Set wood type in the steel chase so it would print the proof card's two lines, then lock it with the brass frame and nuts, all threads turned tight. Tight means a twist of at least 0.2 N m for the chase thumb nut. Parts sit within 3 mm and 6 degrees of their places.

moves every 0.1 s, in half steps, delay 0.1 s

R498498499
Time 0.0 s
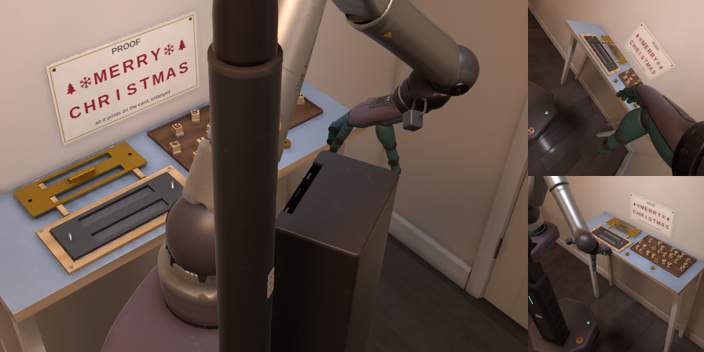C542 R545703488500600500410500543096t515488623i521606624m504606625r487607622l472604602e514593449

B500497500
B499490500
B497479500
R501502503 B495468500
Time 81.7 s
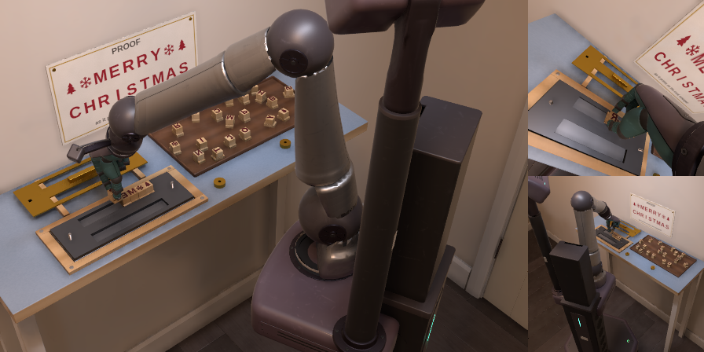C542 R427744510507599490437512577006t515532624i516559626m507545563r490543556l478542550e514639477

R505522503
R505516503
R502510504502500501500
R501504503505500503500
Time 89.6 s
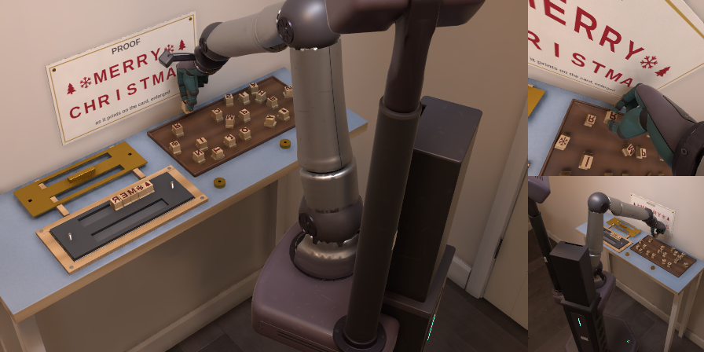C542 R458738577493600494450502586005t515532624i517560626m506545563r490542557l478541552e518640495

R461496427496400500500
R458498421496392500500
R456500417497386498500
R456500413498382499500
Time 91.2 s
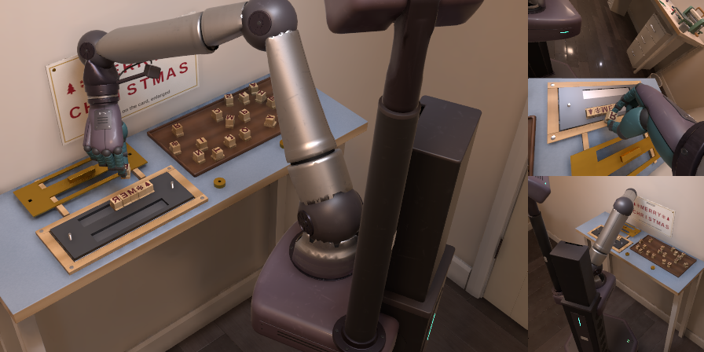C542 R430738519509599511511510401005t515532624i517559626m506545563r490543556l478542551e503657524

R469524426504404500500
R480522447503430499500
R487516468500458500500
R495508485500480500500
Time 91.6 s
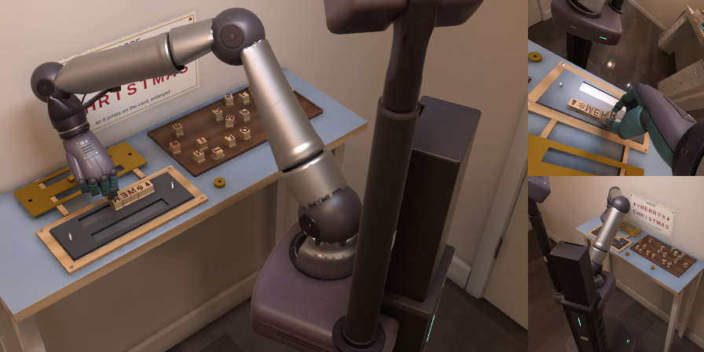C542 R425742507501599516560512421006t516532624i517559626m506545563r490543556l478542551e489663522

hold
hold
hold
R503498502
hold
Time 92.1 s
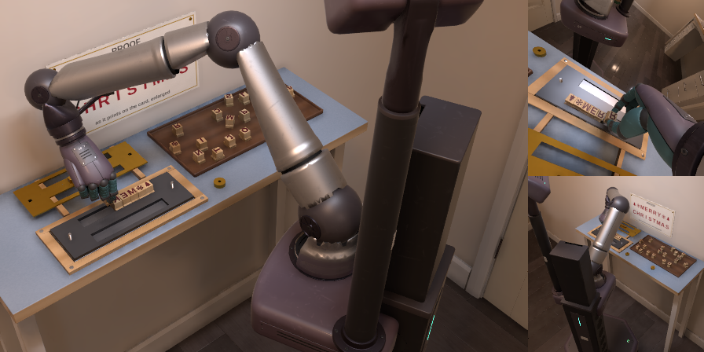C542 R424743506500599516564512424006t516532624i517559626m506545563r490543556l478542551e487664521

hold
R503498502
hold
R503498502
hold
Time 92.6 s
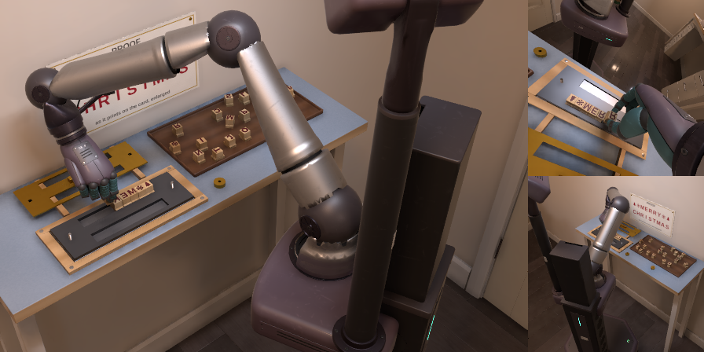C542 R424743506500599516564512424006t516532624i517559626m506545563r490543556l478542551e487664521

hold
R503500499
R499508497499502502500
R499518494500504504500
R499524497
R503524499498502503500
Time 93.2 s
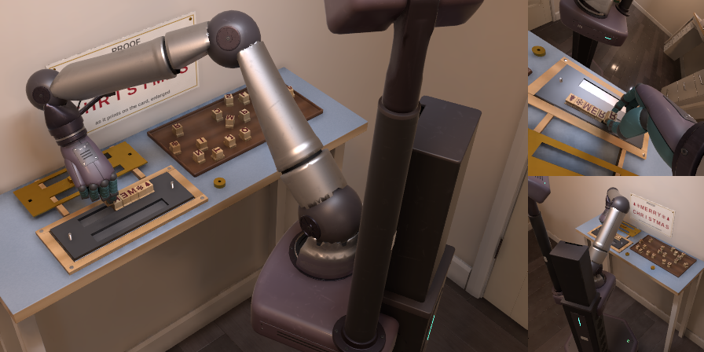C542 R424744506500599516563512424006t516532624i517559626m506545563r490543556l478542551e487664521

R504520500
R504516500
R504510498
R503504499497500498500
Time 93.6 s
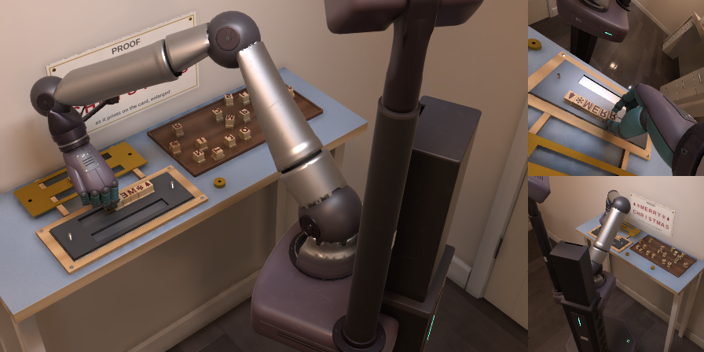C542 R424748506499599515562512423006t516532624i517559626m506545563r490543556l478542551e487665522

R502504501493500493500
R500504504488500490500
R498506506486500489500
R497506505489500491500
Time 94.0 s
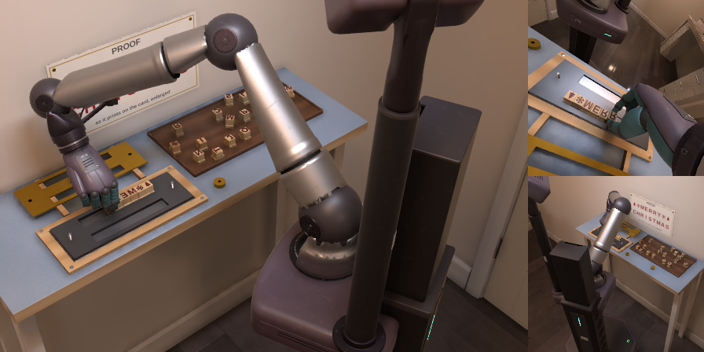C542 R424749506502599512563508423006t516532624i517559625m506545563r490543556l478542551e486667524

hold
R502502501497500498500
hold
hold
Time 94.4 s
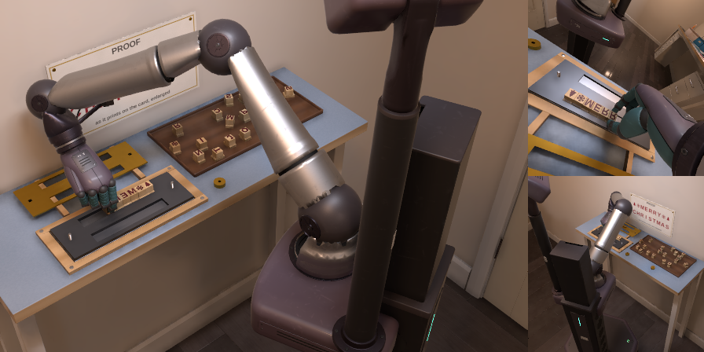C542 R424750506506600507563501422006t516532624i517559625m506545563r490543556l478542551e483670525

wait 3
R501500498
hold
hold
R501500498t501508498i500492498
Rt499500500i500499500
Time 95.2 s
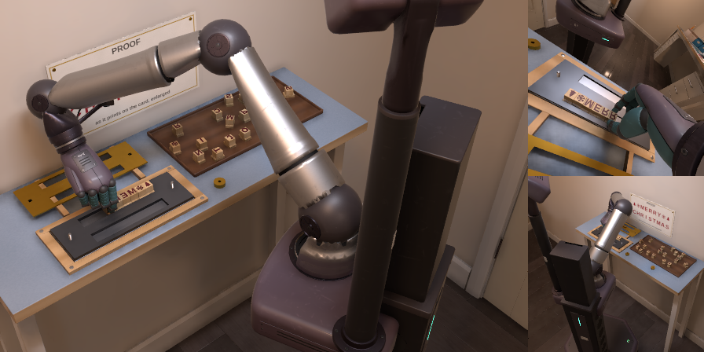C542 R424750506506600506563501422006t516532624i517559625m506545563r490543556l478542551e483671525

Rt500498500i500502500
Rt500496500i500504500
Rt500496500i500504500
hold
